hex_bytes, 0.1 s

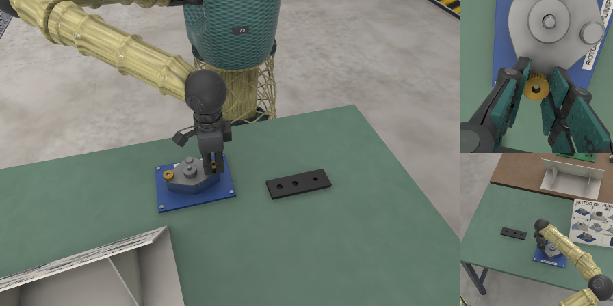R -56 581 437, 0 100 -1, -11 1 99, 24. Camera 664, -2 78 63, 100 2 0

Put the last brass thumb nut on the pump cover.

800800800800800800A5C
